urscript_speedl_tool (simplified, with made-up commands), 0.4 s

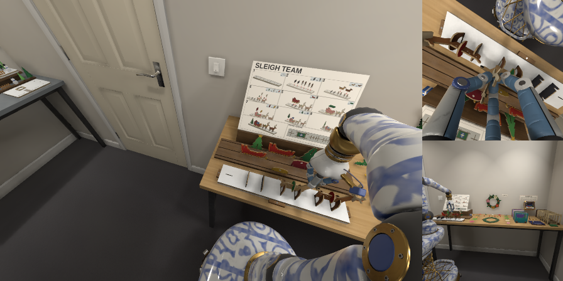R 342 474 243, 7 100 -3, -94 8 32, 1, tips 0 -9 147, 6 5 146, -6 5 146. Base. Head 16 48. Camera 605, 0 74 67, 100 0 0

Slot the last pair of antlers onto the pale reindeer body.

speedl(in_tool([0.000, 0.000, 0.001, 0.00, 0.00, 0.00]), a=5)
rq_move(227)
set_thumb([0.000, -0.041, 0.011])
set_index([0.044, 0.026, 0.017])
set_middle([-0.045, 0.027, 0.018])
set_base([0.000, 0.000, 0.000])
set_head([0.00, 0.00])
